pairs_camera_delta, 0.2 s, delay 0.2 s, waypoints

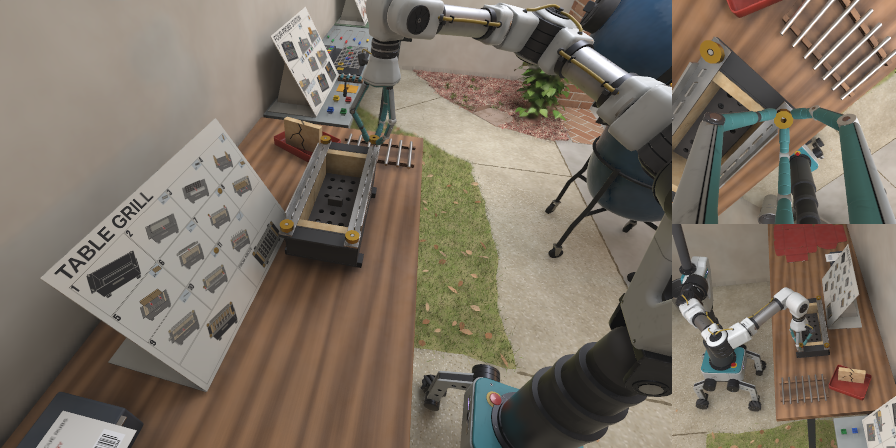R 100 -223 872, -2 72 70, 100 0 3, 20, tips 0 -17 198, 14 9 199, -13 8 199. Base. Camera 1462, 3 -71 -70

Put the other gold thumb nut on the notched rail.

position x=+1 y=+1 z=+1 rotation rx=+0.0 ry=-4.6 rz=-4.7 grip=-15 thumb thumb_x=+0 thumb_y=+18 thumb_z=-6 index index_x=-22 index_y=-15 index_z=-10 middle middle_x=+22 middle_y=-15 middle_z=-10 | base forward=+0 left=+1 turn_left=+0.0
